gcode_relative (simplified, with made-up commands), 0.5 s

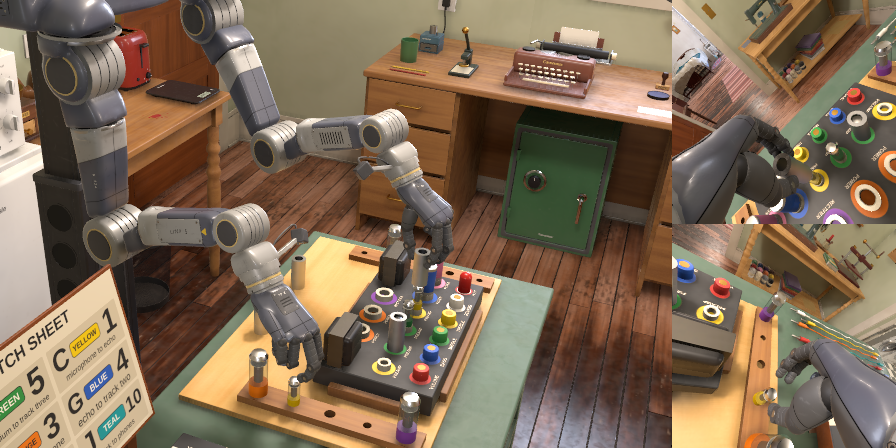R 482 -298 940, 1 0 -100, 93 -38 1, 33, tips 14 22 124, 23 71 125, 6 71 125, -10 40 66, -22 39 59. L 597 0 1018, 1 -2 -100, -97 26 -1, 22, tips 15 -28 124, 24 -64 126, 6 -65 125, -10 -43 56, -22 -42 51. Base. Camera 894 -1287 1754, -30 83 -46, 93 37 6

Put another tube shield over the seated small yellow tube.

T2 G91 G1 X0.6 Y0.3 Z-34.5 A0.0 B0.0 C0.0 S6.7
